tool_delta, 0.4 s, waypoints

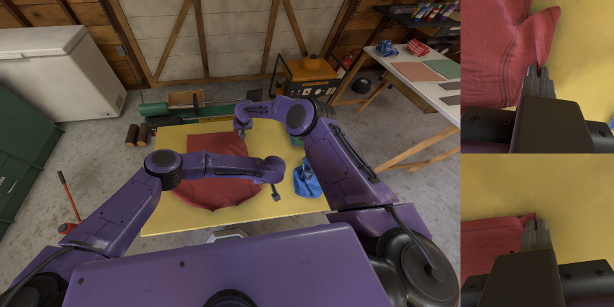R 60 670 560, -2 98 21, 99 0 12, 3. L 137 670 271, -3 98 20, 99 0 13, 4. Base. Head -8 58. Camera 687, 0 85 53, 100 0 0

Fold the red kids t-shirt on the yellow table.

R500498502500499500502 L500498501500500500501
